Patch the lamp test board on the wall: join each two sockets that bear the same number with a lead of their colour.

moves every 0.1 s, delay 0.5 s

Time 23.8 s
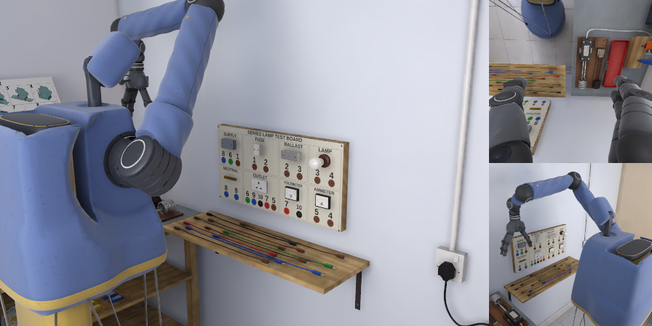C514 R394576746500600501430500571152t500408677i515590678m485590678e468479660

R499499499
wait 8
R498499498t500501500i500499500m500499500
R492499492t500509500i500491500m500491500e496494494
R487499487t500512500i500488500m500488500e492489489
R490498490t500511499i500489499m500489499e495492492
R496499496t500508499i500490499m500490499
Rt500506500i500489500m500489500
Rt500506500i500488500m500488500
Rt500506500i500488500m500488500
Rt500507500i500488500m500488500
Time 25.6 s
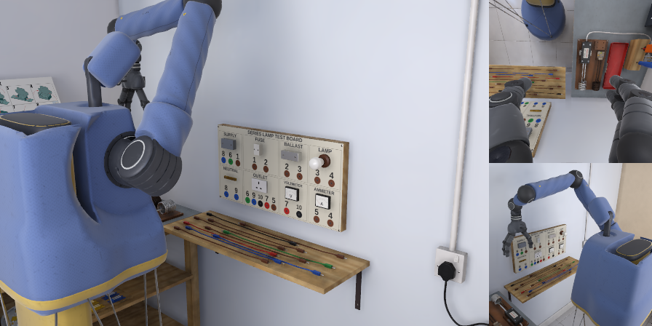C514 R390576742501600501430500571138t500419677i515579679m485579679e465477658

R498498497t500508500i500488500m500488500
R497497497t500509500i500488500m500488500
Rt500509500i500488497m500488497
Rt500509500i500488491m500488491
Rt500510500i500487485m500487485
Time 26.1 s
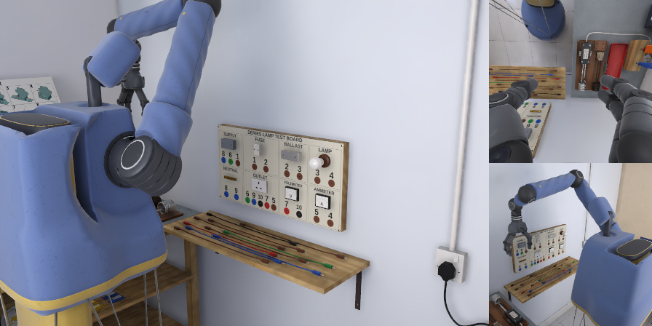C514 R390576742500600501430500571110t500429677i515562678m485562678e465476657

Rt500510500i500488486m500488486
Rt500511495i500489491m500489491
Rt500512489i500490497m500490497
Rt500512484i500490499m500490499 B495501503
Rt500512487i500488500m500488500 B486503509
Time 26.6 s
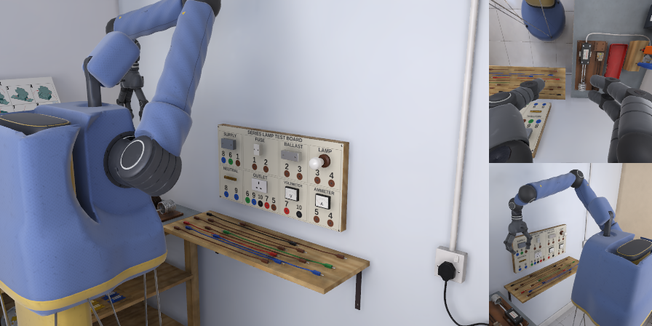C514 R390576742500600501430500571076t500443677i515541672m485541672e465476657

Rt500509493i500495500m500495500 B477504516
Rt500507498i500495500m500495500 B468506522
Rt500505500i500497500m500497500 B459507528
Rt500505500 B452508533
Rt500508500 B446509537
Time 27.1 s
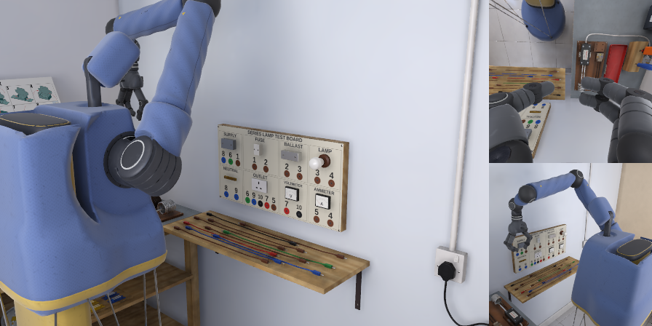C514 R388576741500600500429500571039t500463663i515524660m485524660e464476657

B441510540
Rt500506500 B437510543
Rt500502500 B434511545
Rt500503498i500497498m500497498 B433511545
Rt500503500i500499500m500499500 B434510545
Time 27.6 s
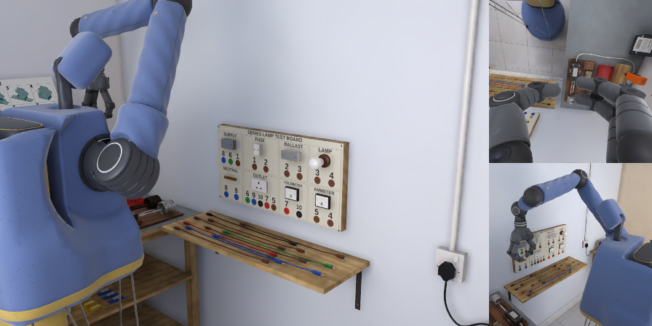C514 R355575728500600501422500563022t500473659i515517660m485517660e443475653

Rt500503499i500497499m500497499 B436510544
Rt500501501i500501501m500501501 B440510541
B445509537
B450508534
Ri500501500m500501500 B457508529
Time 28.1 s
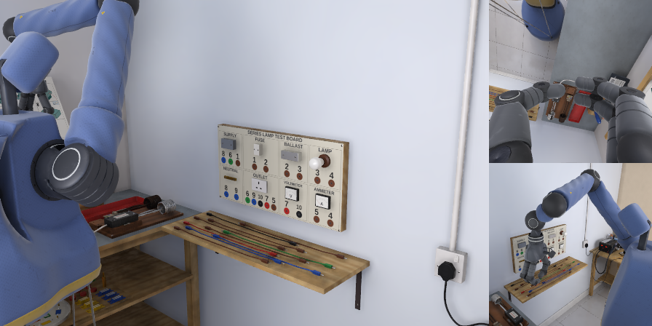C514 R306576700500600501413500549013t500480658i515516660m485516660e405476641

B466506523
B475504517
B484503511
hold
hold
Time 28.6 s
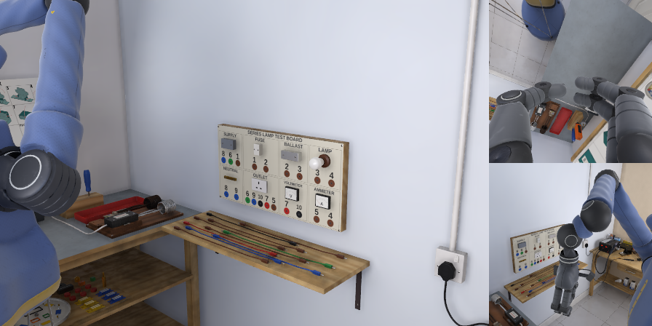C514 R270576672500600501407500537012t500482659i515516660m485516660e373476625

hold
hold
hold
hold
hold
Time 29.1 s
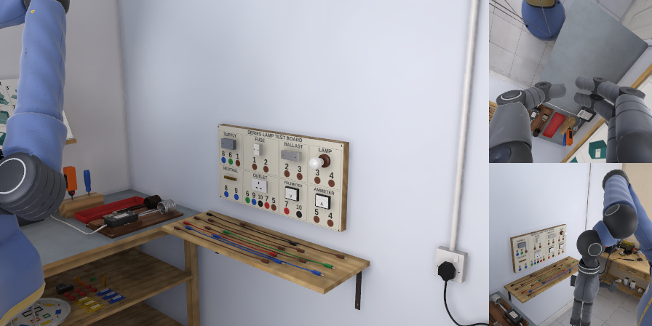C514 R256576658500600501405500532012t500482659i515517660m485517660e362476617

hold
R500499499
R500496499
R499492498e500494501
R499487498e500488502
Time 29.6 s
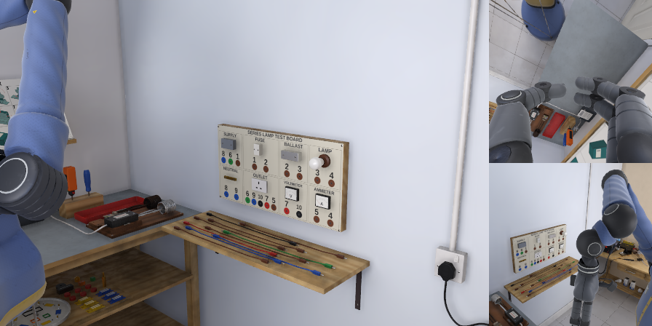C514 R257575658500600501405500532012t500482659i515517660m485517660e362476617

R499483499e500483502
R500480499e500481501
R500475499e500479499
R500474499e500479499
R499475498e500479500
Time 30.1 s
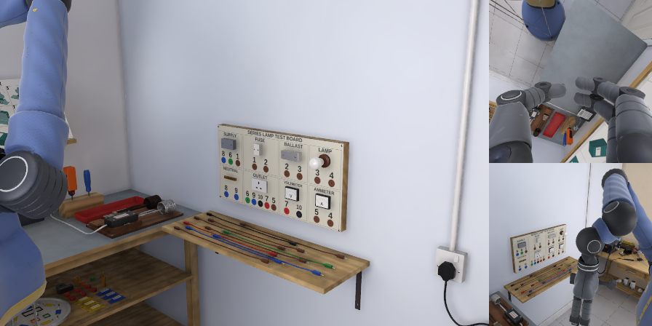C514 R257573659500600501405500532012t500482659i515517660m485517660e362474617

R499478498e500480501
R500480499e500481501
R500481499e500482502
R499479499e500481501
R499480499e500481501
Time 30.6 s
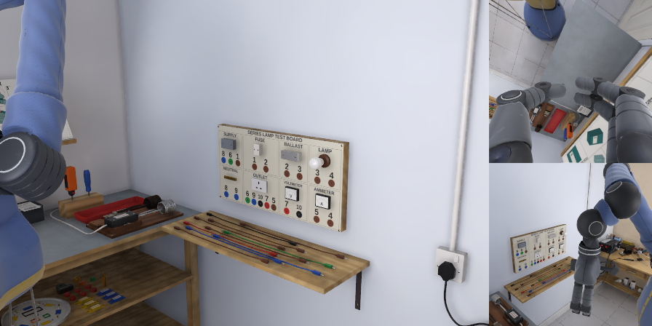C514 R257562659500600501405500532012t500482659i515517660m485517660e362463616

R500479499e500481501
R500479498e501481501
R499480498e501481502
R499480499e500481502
R500479499e500480501
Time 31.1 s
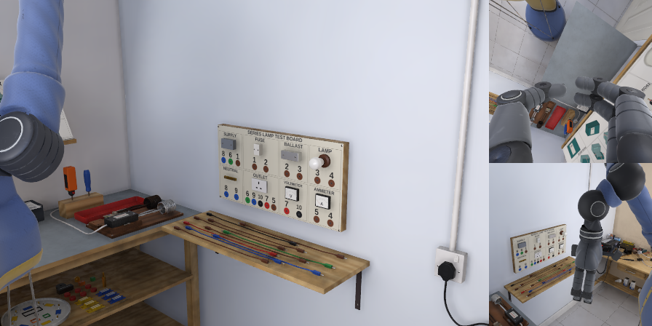C514 R257550659500600501405500532012t500482659i515517660m485517660e362452616

R500478499e501480501
R499479498e501480501
R499478498e500480501
R500478499e500480501
R500479499e501481502
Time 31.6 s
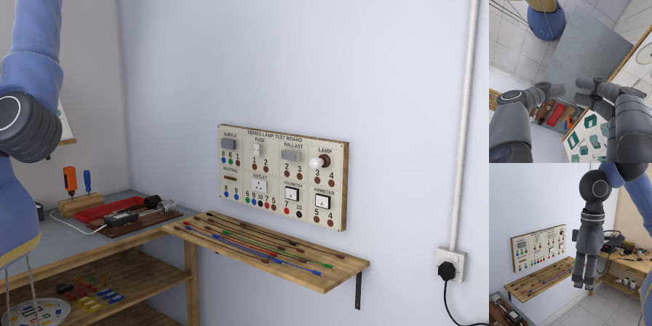C514 R257539659500600501405500532012t500482659i515517660m485517660e362441616

R499479499e500481501
R499479499e500481501
R500481498e501481502
R500485498e501483504
R499489499e501488504
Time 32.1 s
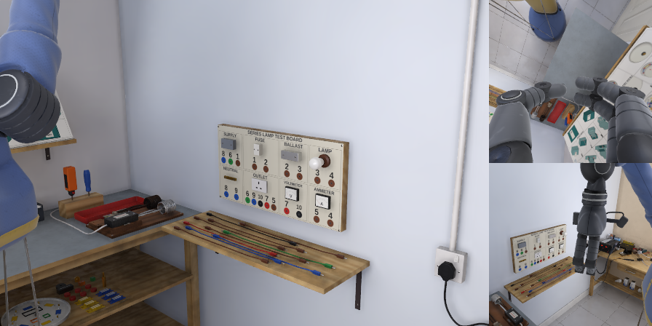C514 R257528659500600501405500532012t500482659i515517660m485517660e362429616

R499494499e500494502
hold
R500498498
hold
hold
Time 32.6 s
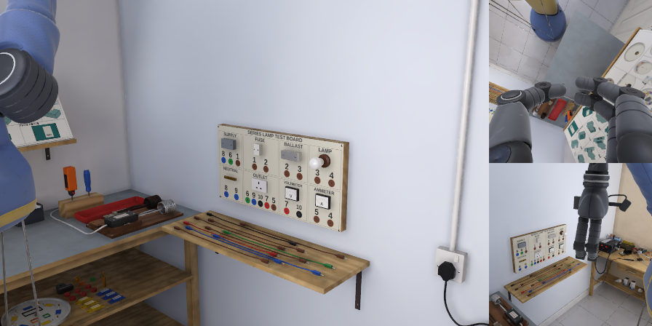C514 R257517659500600501405500532012t500482659i515517660m485517660e362418617

R502500499
R512505500502502499500
R525510502503504499500
R538515503503505499500
R546519504503505499500e538505506
R548521505504505498500e538505503
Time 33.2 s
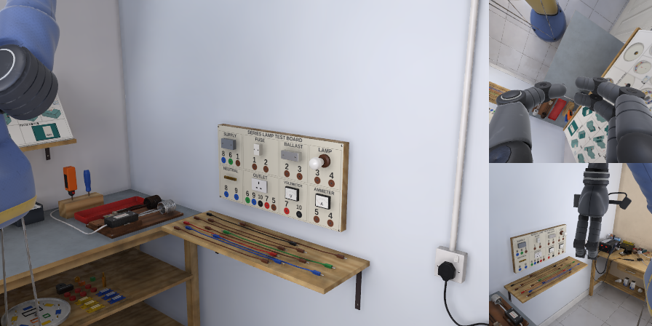C514 R257517659500600501405500532012t500482659i515517660m485517660e362417617

R547521504504505498500e537506503
R545521504503505498500e537507502
R544520504503505498500e535507501
R544522505503505498500e534508501
R545522505504505498500e533508501
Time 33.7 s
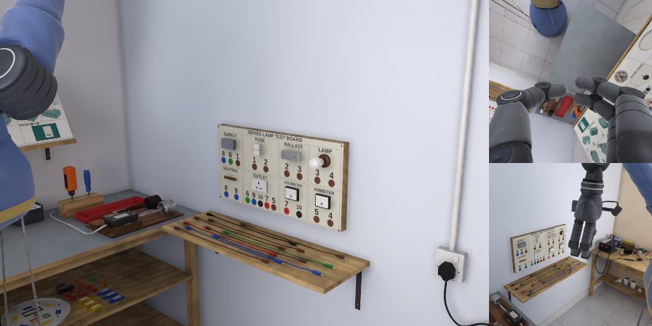C514 R273524661501600505408499538012t500482659i515517660m485517660e376418620

R545522505504505498500e533509500
R544522505503505498500e531510500
R544522505503505498500e530511499
R543522505504505498500e530511499
R543523504504505498500e530512499
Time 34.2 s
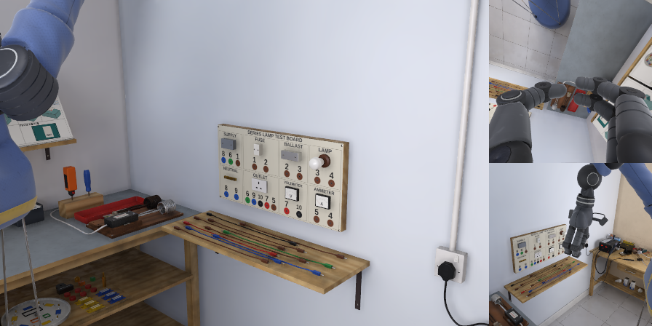C514 R299536665505599511412499547012t500482659i515517660m485517660e397422621

R543524504503505498500e530513498
R544524505503505498500e529514497
R543523505504505498500e529515497
R543523505504505498500e529516498
R543524505503505498500e529516497
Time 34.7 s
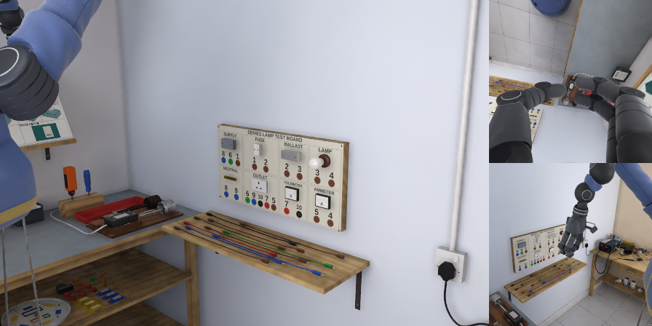C514 R325549669508598517417497555012t500482659i515517660m485517660e415428620

R543524505503505498500
R543525504504505498500
R543525504504505498500
R542524505504505498500e527519495
R542524505504505498500e525518494
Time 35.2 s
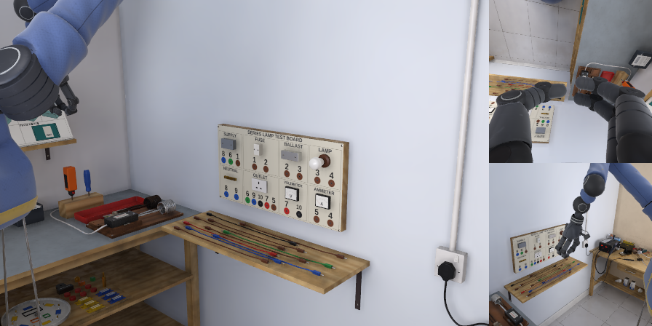C514 R351563672513597523422495563012t500482659i515517660m485517660e432435618

R541525504504505498500e527521494
R541526504503505498500e528524494
R542525505503505498500e527524493
R543526505504505498500e527525491
R542526505504505498500e527525490
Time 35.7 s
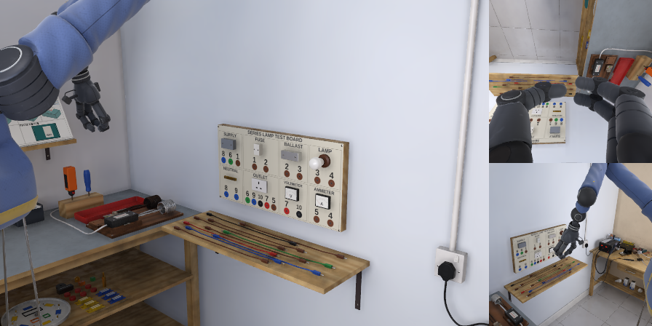C514 R376578676517595527429493570012t500482659i515517660m485517660e448445616

R542526505504505498500e526526490
R541525505504505498500e525526490
R541526505504505498500e532538488
R541527505504505498500e536547485
R542527505504505498500
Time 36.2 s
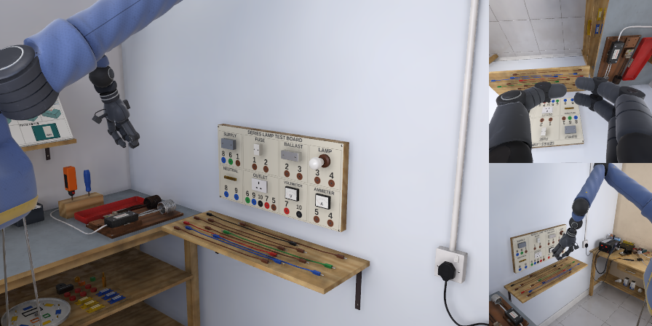C514 R401593680523592531436490576012t500482659i515517660m485517660e463457612

R542527505504505498500e530542481
R540527505504505498500e530547480
R541528504504505498500e525539480
R541527505504505498500e524539477
R539526506504505498500e524543475
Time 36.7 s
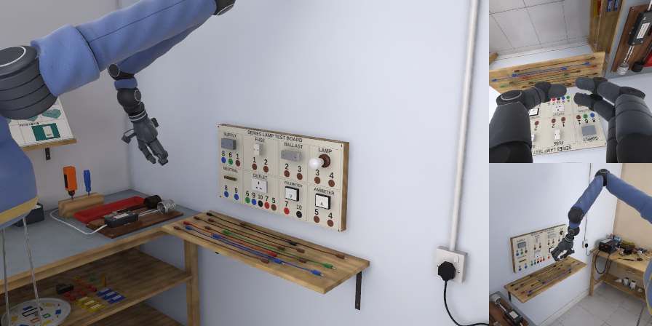C514 R425608684528590534443487581012t500482659i515517660m485517660e479474606

R534523505504505498500
R526517504504505498500e513528484
R513508502
hold
R498497500
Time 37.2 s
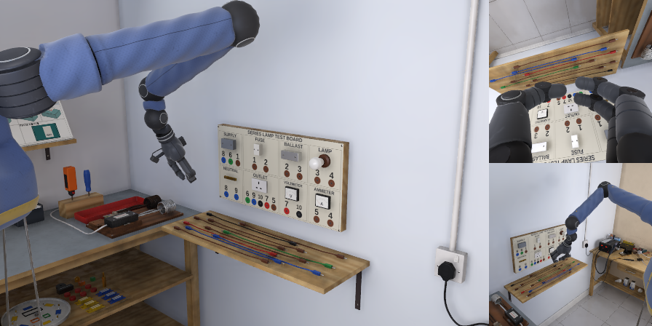C514 R449624687534587537451483585012t500482659i515517660m485517660e493495596

R498498500501500500500
hold
hold
hold
hold
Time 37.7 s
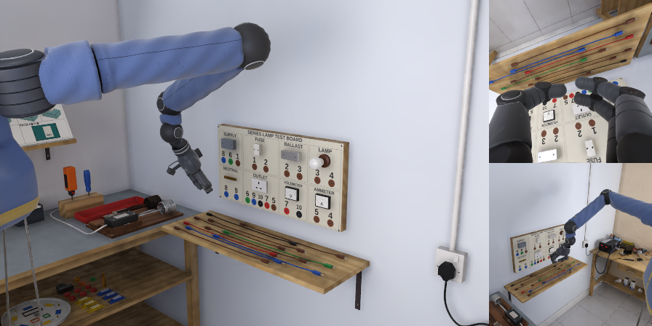C514 R462632689538584538456480588012t500482659i515517660m485517660e498507590

R497498500
R496498501
hold
hold
hold
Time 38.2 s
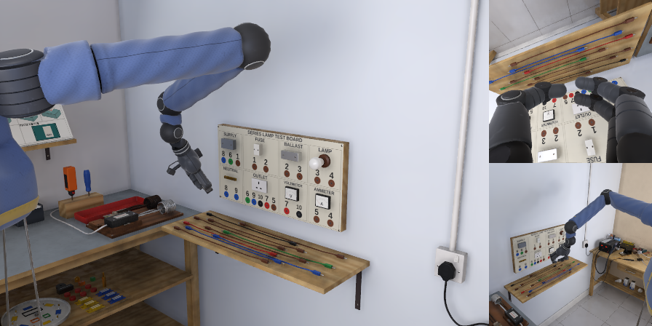C514 R462632689538584539456480587012t500482659i515517660m485517660e498507590

R498496503500492500500t500497500i500503500m500503500
R499497509500485501500
R502509516501483501500i500502500m500502500
R506522523501482501500e509519484
R509528526501482501500e507520488
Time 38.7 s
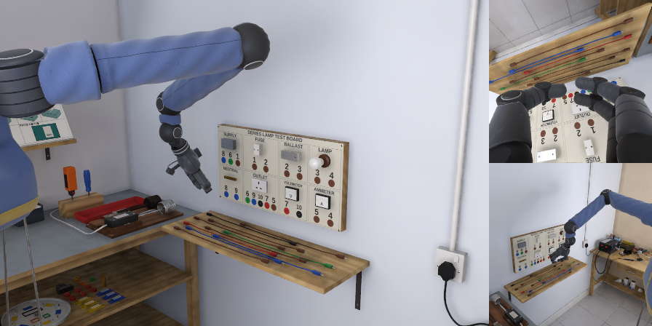C514 R461632690538584539456480587012t500482659i515517660m485517660e498507590

R511527527501482501500
R513527526501481502500e508531487
R514526526502481502500e507532489
R516526525502482501500
R516525526502482501500
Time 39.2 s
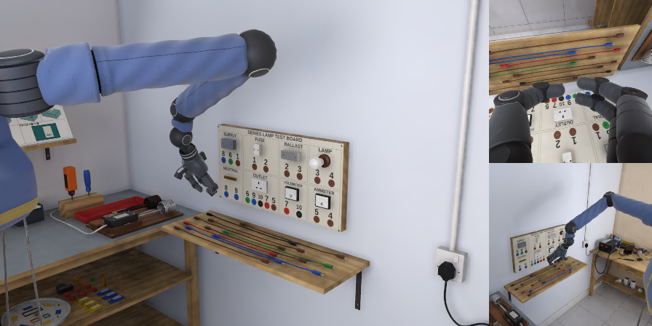C514 R463638698526584547434480572018t500479659i515519660m485519660e502512583

R515526527501482502500
R516526526501482501500
R516526523501482501500e491517519
R514524520501482501500e489516522
R510520514501482501500e490517518
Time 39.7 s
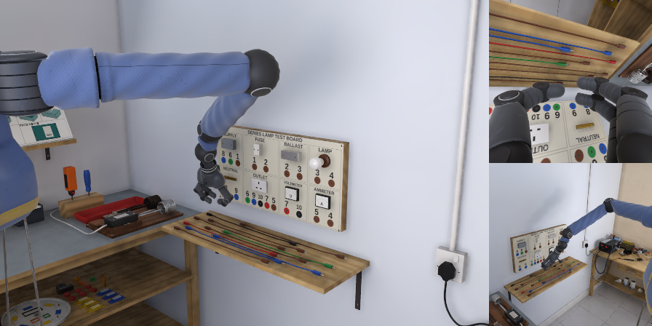C514 R471654714507585553414478546018t500479659i515519660m485519660e503524581

R506515508501484501500e492519513
R503509502501491500500e495514507
R500500500501497500500
hold
hold
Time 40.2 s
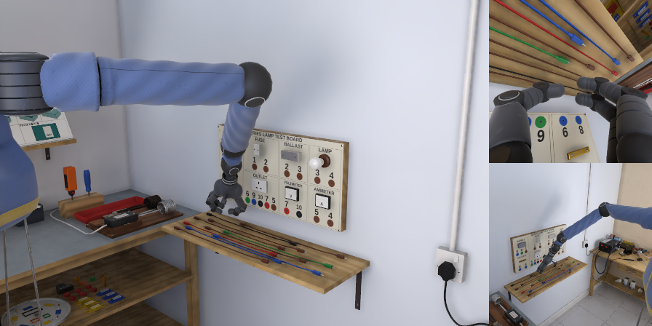C514 R479669727487584552404476514018t500479659i515519660m485519660e499532590

R500511500501500498500
R501525501501500497500
R500530500501500497500
R501527500
R500521499501500498500
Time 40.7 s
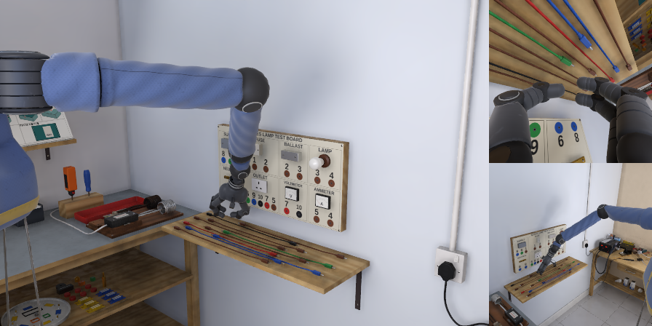C514 R480672728480584551403475502018t500479659i515519660m485519660e497536593

R499515499e493512509
R498508499
R499505499
hold
hold
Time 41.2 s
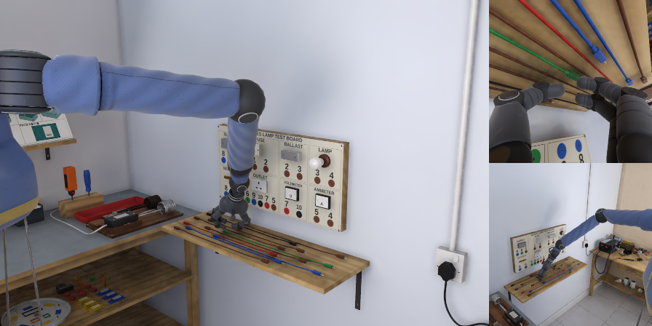C514 R481686729483584552402479502018t500479659i515519660m485519660e495544596

Rt500505500i500496501m500496500
Rt500506500m500495500
Ri500500501m500495500
Rt500504500i500501500m500495500
Rt500503500m500495500
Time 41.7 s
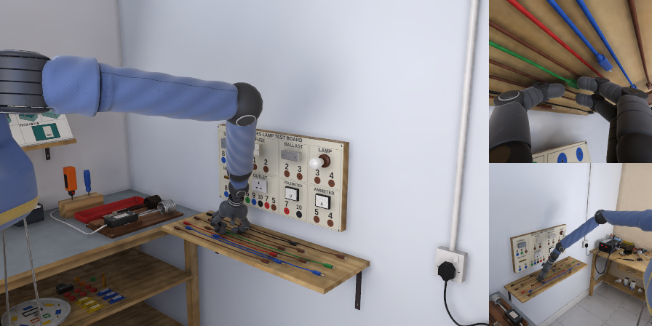C514 R481689729483584552402480501018t500479659i515520660m485519660e493546598

Rt500503500m500495500
Rt500504500i500501501m500495500
Rm500495500
Rt500504500m500495500
Rt500499500m500499500
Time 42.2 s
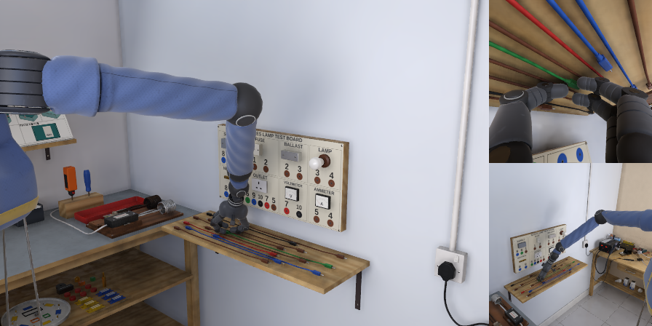C514 R481689729483584552402479502008t500486659i515520659m485513660e493546598

Rt500504497i500496500m500496498
Rt500509494i500492498m500493495
R499501498t500512492i500489496m500490494
hold
R499500498
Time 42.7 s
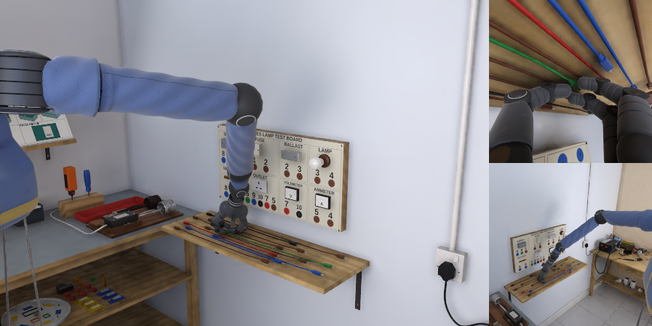C514 R481689729483584552402479502001t500490659i515520659m485506660e493547598

R499495498
R499488498i500489496
R499479499
R499474499t500510494
R499482500
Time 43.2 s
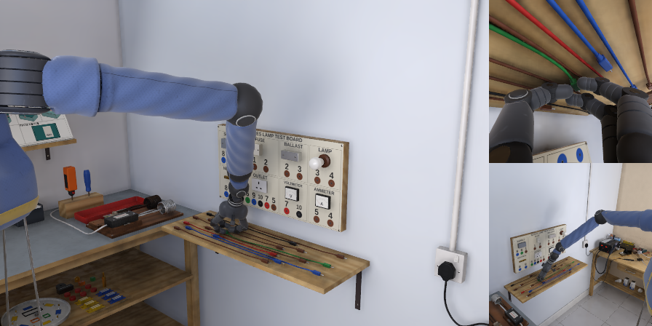C514 R481689729483584552402479502000t500492657i515519659m485502658e493547598

Ri500489495
R499498500t500511493m500492496
hold
Ri500488495
Rm500492495
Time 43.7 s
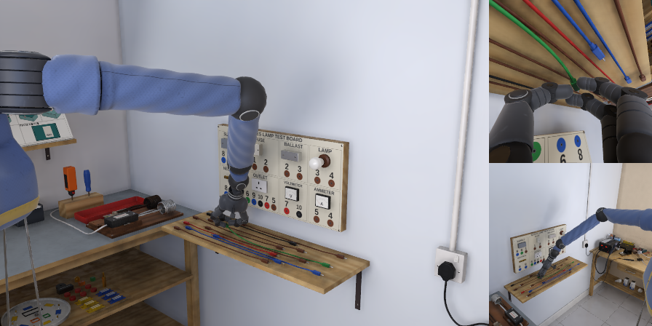C514 R481681729484584552402480502000t500492657i515519660m485502658e496542595

R499497499
hold
hold
Ri500488494
hold
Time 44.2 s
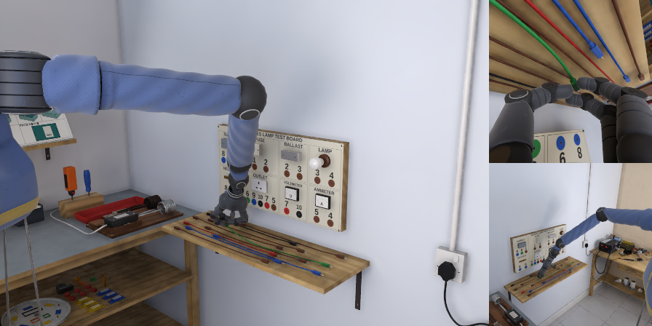C514 R481681729484584552402480502000t500493657i515519660m485502659e496541595

R499498499
R499504499
R499514499
R499518499e492514511
R498515499e493512509
R499507500
R499502498
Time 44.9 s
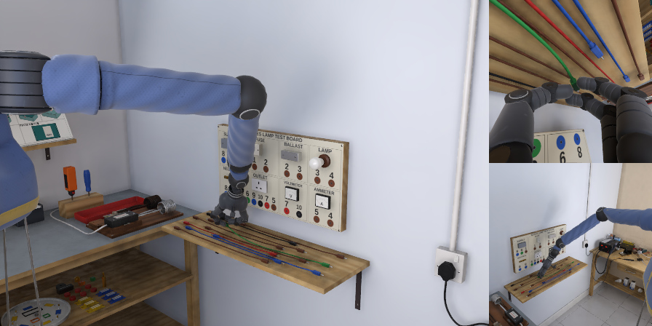C514 R481681729484584552402480502000t500493657i515519660m485502659e496541595

hold
hold
hold
Rt500506497i500494498m500496498
Rt500499500i500499500m500499500
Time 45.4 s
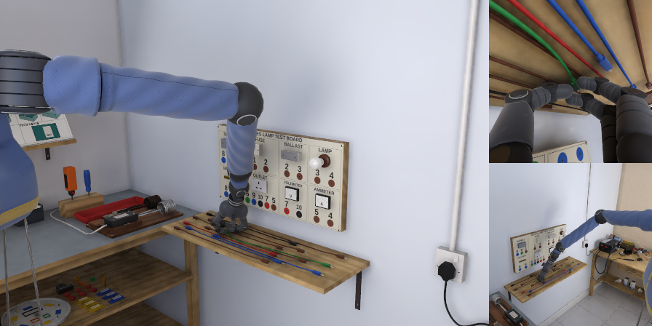C514 R481689729483584552402480501000t500493657i515519660m485502659e494546597

Rt500498500i500502500m500501500
Rt500497499i500504500m500503499
Rt500497499i500505500m500504499
Rt500490501i500507500m500515501
Ri500504500m500514501
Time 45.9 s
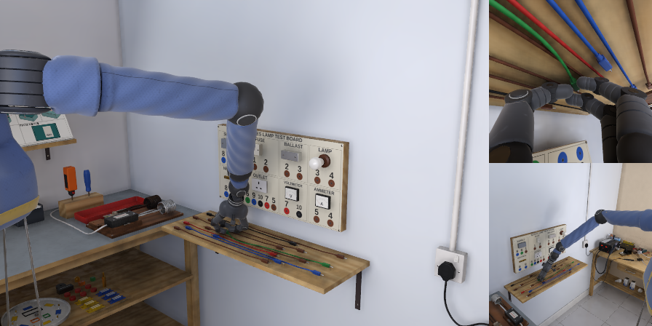C514 R481689729484584552402480502000t500492658i515519660m485502659e494546597

Rt500493501i500499500
Ri500496499
Ri500494499
Rt500499500i500496500
Ri500497500
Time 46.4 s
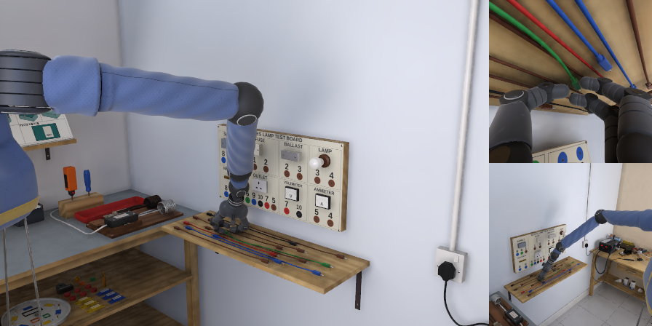C514 R481689729484584552402480502012t500484658i515525660m485512659e494546597

R499489499
R499473500
R499461500
R498458500e506479494
R499468500e503484498
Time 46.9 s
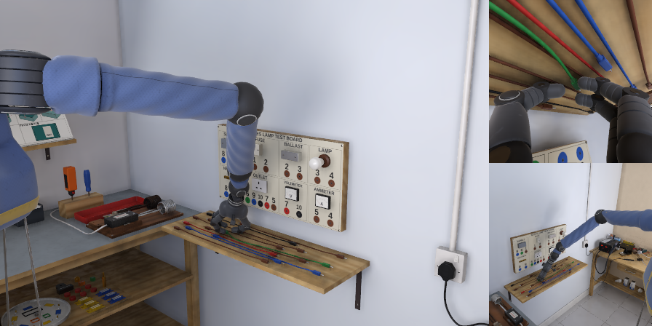C514 R481689729484584552402480502017t500480658i515520660m485519660e494546597

R499484500
hold
hold
hold
hold
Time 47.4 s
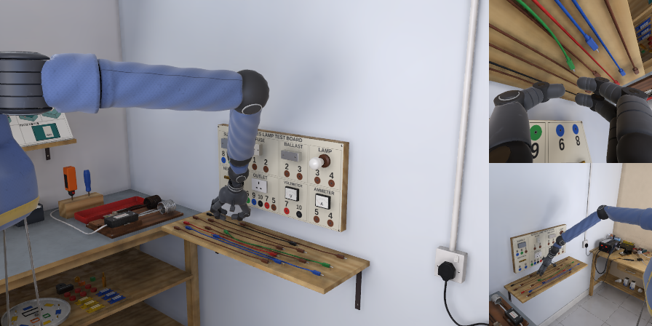C514 R481673729484584553402480502017t500479658i515519660m485519660e497537593

R497511499500505501500
R496525498500510501500t500502499i500498499m500498499
R496532498500511501500t500502500i500498500m500499500
R497529499500511501500t500504499i500497499m500497499e492522509
R497523498500507500500t500507497i500494498m500494498e493518508
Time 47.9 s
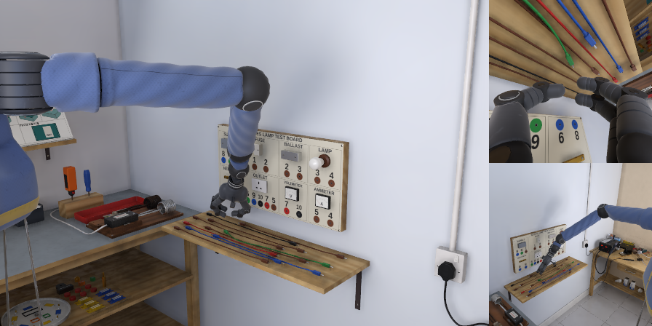C514 R481671729484584552402480502017t500479658i515519660m485519660e498535592

R498515498t500501500i500499500m500499500e495516505
R499509498t500497501i500502501m500502501e496512503
R499504499500500500500t500496502m500503502e496507504
hold
Rt500497502i500503502
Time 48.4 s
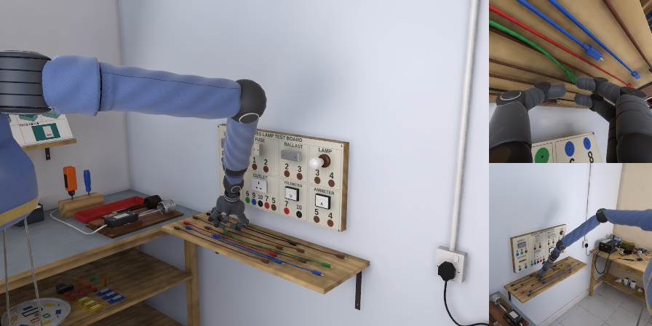C514 R480686728490584554404477518012t500483658i515517659m485517659e496544595

Rt500497502
R499501499t500496502
Ri500504503
Rt500503501i500499502m500496500
Rt500504501i500497502m500495500
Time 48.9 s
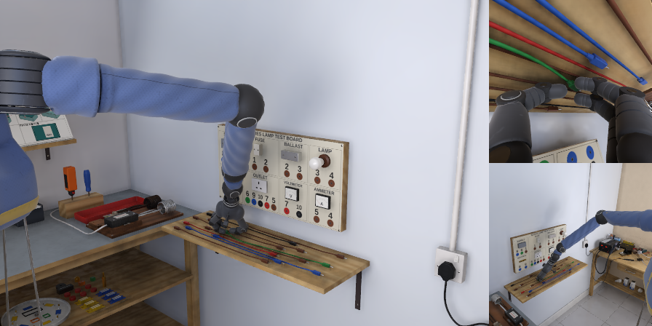C514 R480689728491584554404478519011t500483657i515516659m485517660e494547596

Rt500505500i500496501m500495500
Rt500505500i500501501m500495500
R499502500t500504500m500495500
Rt500499500m500495500
Rm500495500
Rm500495500
Rt500502499i500499500m500499499
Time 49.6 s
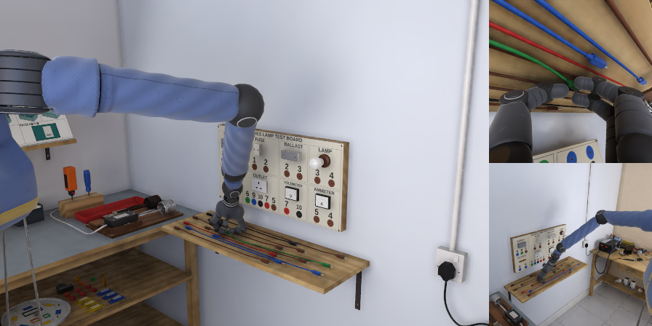C514 R480689728491584554404478519005t500486659i515515660m485512660e494547596

Rt500507497i500496499m500496497
Rt500512494i500492497m500493495
Rt500512493i500490496m500492495
Rt500512493
Ri500489496
R498500500m500495497
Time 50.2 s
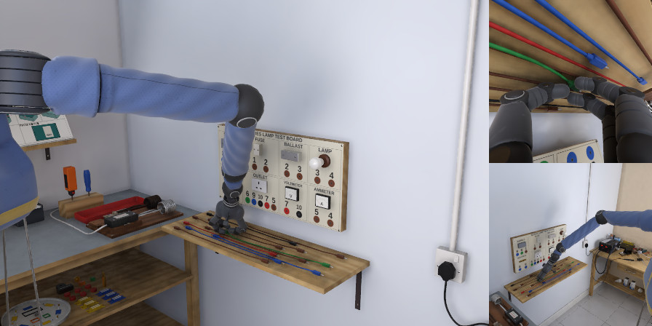C514 R480689728491584554404478519001t500487658i515515659m485505660e494547596

R498495500i500488496
R498488500
R499479500
R499475499t500511493i500487493m500494497
R498482499
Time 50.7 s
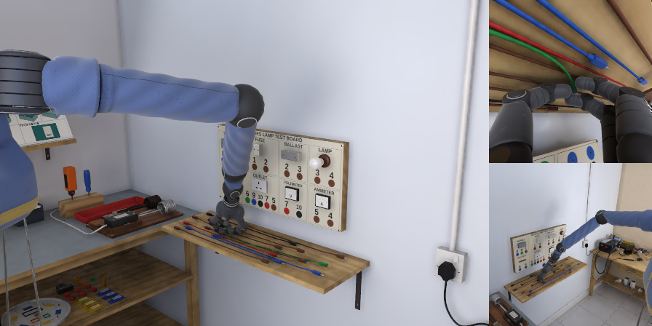C514 R480689728491584554404477519000t500490658i515516659m485501657e494547596

hold
Rm500493496
R499499500
hold
hold
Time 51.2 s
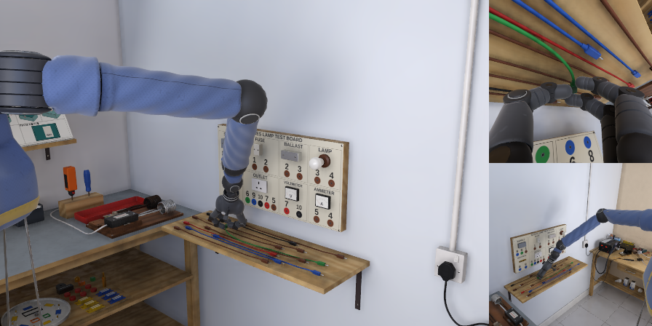C514 R480682728491584554404478519000t500491658i515517661m485501657e496543593

R495486497499507497500t500515490i500483491m500491494e499492504
R492473497498514493500t500516489m500490494
R493460502497517491500i500482490
R495453507496517491500t500516489m500490494e492477519
R499449515496517491500e487473528
